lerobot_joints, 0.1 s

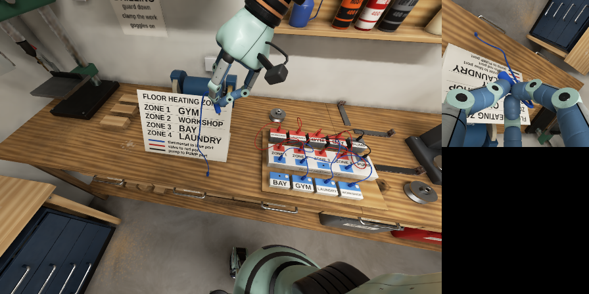R joints -25 -3 90 25 85 -68, 317 262 464, -12 44 -89, 0 90 44, 4, tips 0 -15 148, 7 0 142, -7 0 142. Torso joints 313. Base. Camera 41 218 675, 57 7 -82, 13 -99 0
{"j1.pos": -25.4, "j2.pos": -3.4, "j3.pos": 89.7, "j4.pos": 24.5, "j5.pos": 85.1, "j6.pos": -67.9, "grip.pos": 2, "thumb_x.pos": 0.0, "thumb_y.pos": -15.0, "thumb_z.pos": 148.5, "index_x.pos": 7.4, "index_y.pos": -0.4, "index_z.pos": 142.3, "middle_x.pos": -6.9, "middle_y.pos": -0.3, "middle_z.pos": 142.1, "t1.pos": 312.8, "forward.pos": 0.0, "left.pos": 0.0, "turn_left.pos": 0.0}

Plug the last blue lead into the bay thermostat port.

{"j1.pos": -25.5, "j2.pos": -3.4, "j3.pos": 89.7, "j4.pos": 24.5, "j5.pos": 85.1, "j6.pos": -67.8, "grip.pos": 3, "thumb_x.pos": 0.0, "thumb_y.pos": -11.7, "thumb_z.pos": 147.3, "index_x.pos": -8.9, "index_y.pos": -4.0, "index_z.pos": 131.4, "middle_x.pos": 9.1, "middle_y.pos": -4.9, "middle_z.pos": 131.2, "t1.pos": 312.8, "forward.pos": -1.7, "left.pos": -6.4, "turn_left.pos": 0.0}
